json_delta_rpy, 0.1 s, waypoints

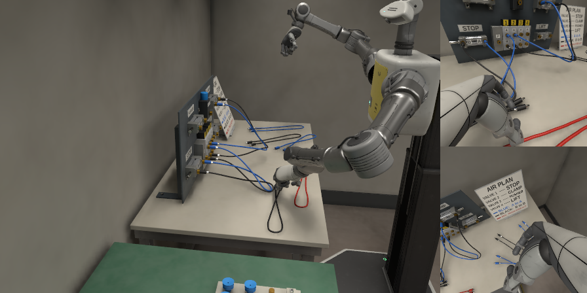R 465 -498 464, -13 74 -66, 60 -47 -64, 12, tips 16 31 122, 18 71 124, 7 47 80, -11 44 71. L 441 154 46, -14 -54 -83, -99 15 7, 12, tips 16 -31 122, 18 -71 124, 7 -47 80, -11 -44 72. Base. Camera 471 1555 759, 16 -91 -37, -99 -17 0

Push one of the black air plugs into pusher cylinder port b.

{"right": {"position": {"x": -0.5, "y": -0.3, "z": -0.1}, "rotation": {"roll": 0.3, "pitch": 0.0, "yaw": 0.0}, "grip": 0.11, "thumb": {"thumb_x": 0.0, "thumb_y": 0.9, "thumb_z": 0.1}, "index": {"index_x": -0.4, "index_y": -0.2, "index_z": -0.9}, "middle": {"middle_x": 0.0, "middle_y": -0.3, "middle_z": -0.7}, "ring": {"ring_x": 0.0, "ring_y": 0.1, "ring_z": -0.9}}, "left": {"position": {"x": 25.5, "y": 0.8, "z": 7.3}, "rotation": {"roll": -0.2, "pitch": -0.6, "yaw": -0.1}, "thumb": {"thumb_x": 0.1, "thumb_y": -0.2, "thumb_z": 0.0}, "index": {"index_x": -0.4, "index_y": -0.2, "index_z": -0.4}, "middle": {"middle_x": 0.6, "middle_y": -0.4, "middle_z": -1.2}, "ring": {"ring_x": 0.0, "ring_y": 0.0, "ring_z": 0.5}}, "base": {"forward": 0.0, "left": 0.9, "turn_left": 0.0}}
